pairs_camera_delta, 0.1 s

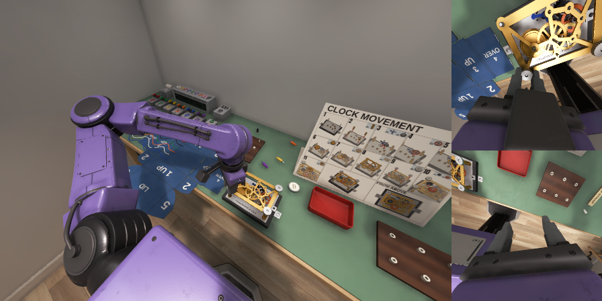R 379 111 203, 0 69 73, 100 6 -6, 62. L 15 121 504, 0 69 73, 37 67 -64, 23. Base. Head 32 46. Camera 539, 0 -69 -72

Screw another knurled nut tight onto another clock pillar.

R: position x=+0 y=+0 z=+0 | L: position x=+0 y=+0 z=+0 rotation rx=+0.0 ry=+26.5 rz=+27.9 grip=-23 | base forward=+0 left=+0 turn_left=+0.0
